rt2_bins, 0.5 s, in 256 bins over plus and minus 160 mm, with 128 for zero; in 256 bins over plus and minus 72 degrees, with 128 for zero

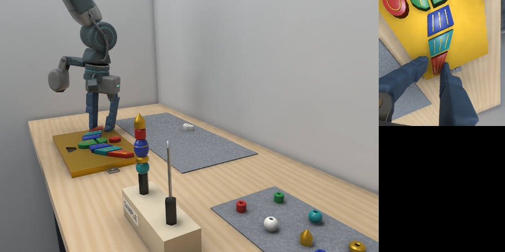R 523 51 23, -8 12 -99, -55 82 14, 31. Base. Camera 84 -739 269, 69 67 -28, 69 -73 -2

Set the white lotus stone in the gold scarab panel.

0 134 124 147 128 128 125 122 128 128 128
